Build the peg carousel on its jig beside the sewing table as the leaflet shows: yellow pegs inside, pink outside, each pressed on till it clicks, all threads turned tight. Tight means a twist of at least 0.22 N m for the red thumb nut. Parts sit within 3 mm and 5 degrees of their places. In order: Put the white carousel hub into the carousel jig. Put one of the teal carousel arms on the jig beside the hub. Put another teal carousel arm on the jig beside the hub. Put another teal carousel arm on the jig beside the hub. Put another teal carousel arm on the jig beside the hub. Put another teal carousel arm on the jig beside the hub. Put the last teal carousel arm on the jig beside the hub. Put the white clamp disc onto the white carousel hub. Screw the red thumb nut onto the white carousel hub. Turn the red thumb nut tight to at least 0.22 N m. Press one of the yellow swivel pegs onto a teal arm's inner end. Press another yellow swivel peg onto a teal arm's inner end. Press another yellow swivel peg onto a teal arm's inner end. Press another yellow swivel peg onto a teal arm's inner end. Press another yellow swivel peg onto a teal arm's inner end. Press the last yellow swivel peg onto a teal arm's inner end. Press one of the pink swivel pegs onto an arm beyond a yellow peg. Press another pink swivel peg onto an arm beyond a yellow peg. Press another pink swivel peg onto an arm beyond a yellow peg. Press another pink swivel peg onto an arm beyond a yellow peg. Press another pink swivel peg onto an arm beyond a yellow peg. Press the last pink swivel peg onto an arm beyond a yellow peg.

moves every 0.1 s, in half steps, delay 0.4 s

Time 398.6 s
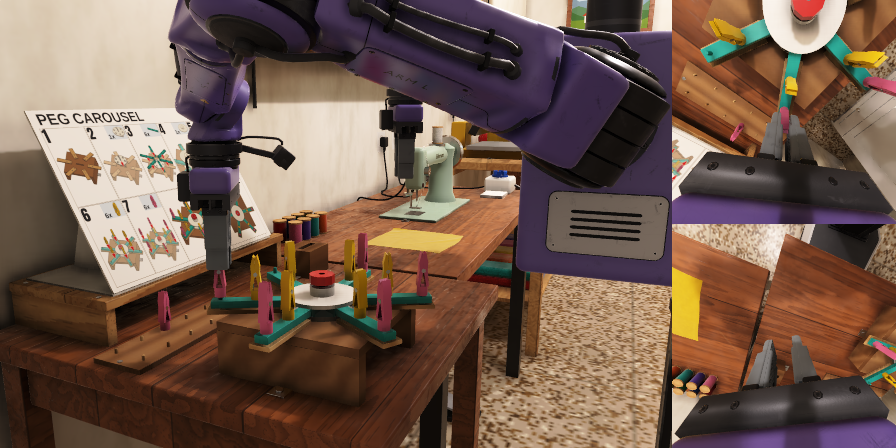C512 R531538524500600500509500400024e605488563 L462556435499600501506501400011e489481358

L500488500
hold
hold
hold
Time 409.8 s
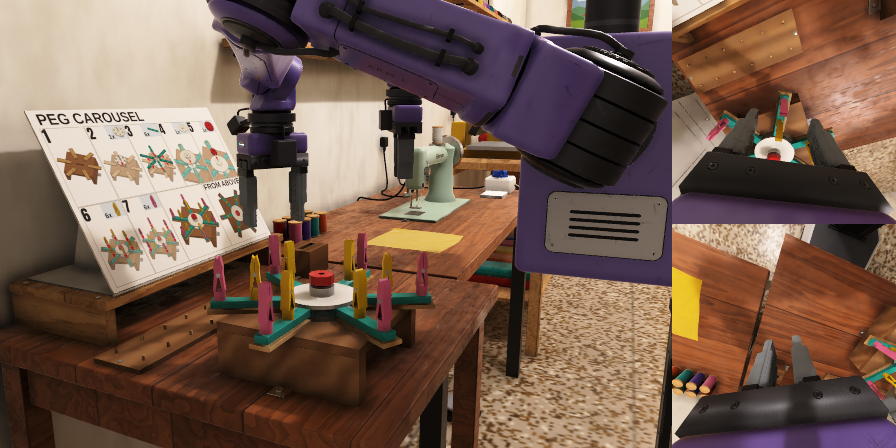C512 R530538525500600500509500400024e605488563 L477545465500600499583501556084e488478383

L547478485498500499500
L530488489
hold
hold
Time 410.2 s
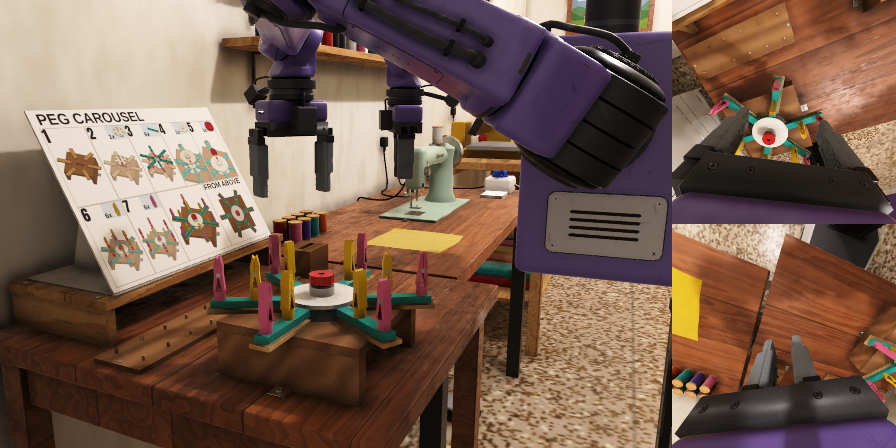C512 R530538525500600500509500400024e605488563 L484535463499600500583501556094e490472379

hold
hold
L502500501
hold
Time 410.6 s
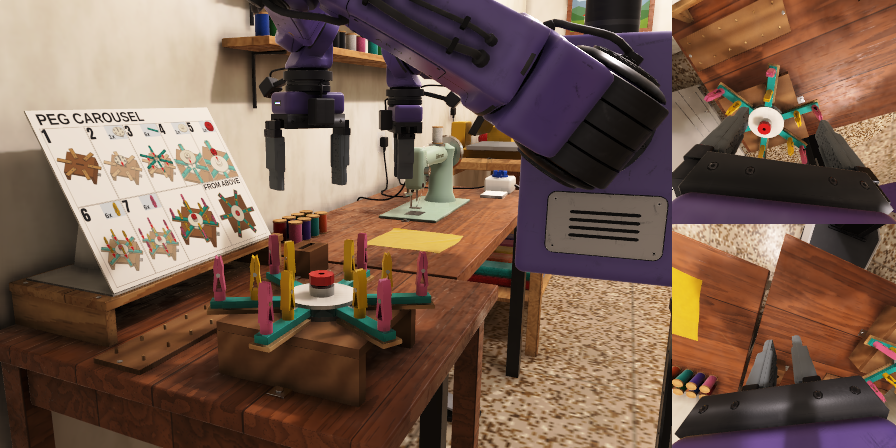C512 R530538525500600500509500400024e605488563 L490533461500600499583501556094e492470377

hold
hold
hold
hold
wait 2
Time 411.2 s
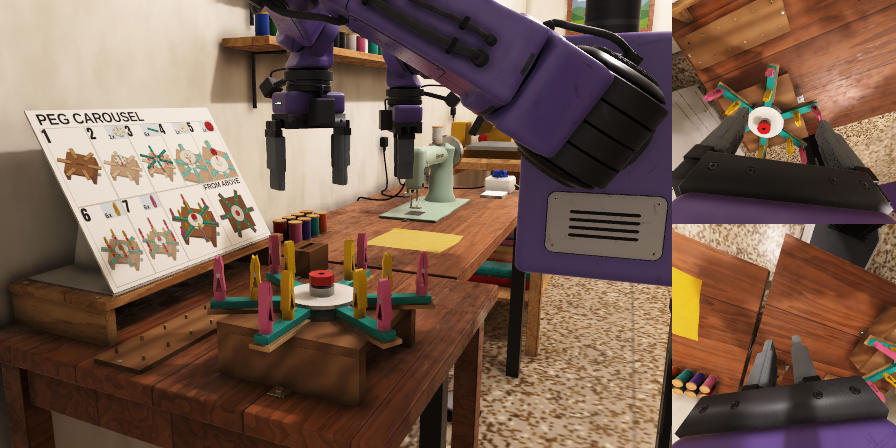C512 R530538525500600500509500400024e605488563 L490533461500600499583501556094e492470378

hold
hold
hold
hold
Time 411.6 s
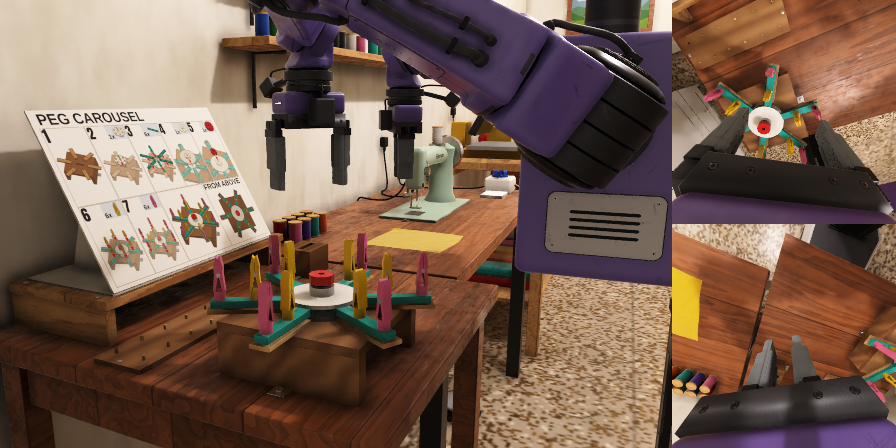C512 R530538525500600500509500400024e605488563 L490533461500600499583501556094e492470378

hold
hold
hold
hold
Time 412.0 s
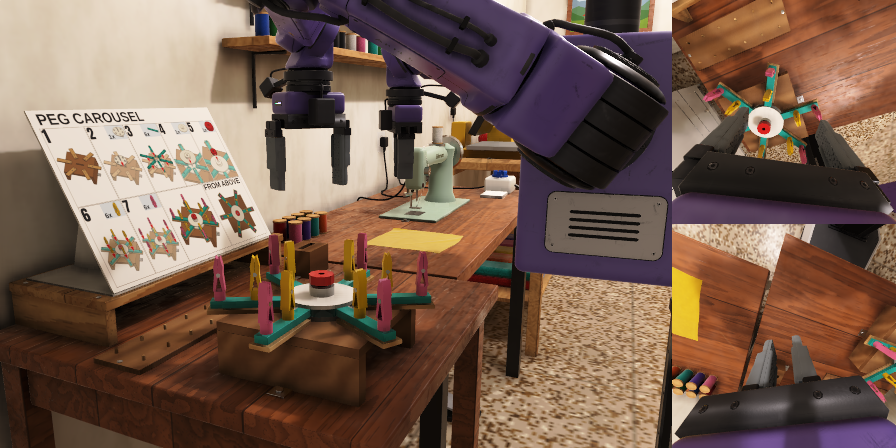C512 R530538525500600500509500400024e605488563 L490533461500600499583501556094e492470378

done
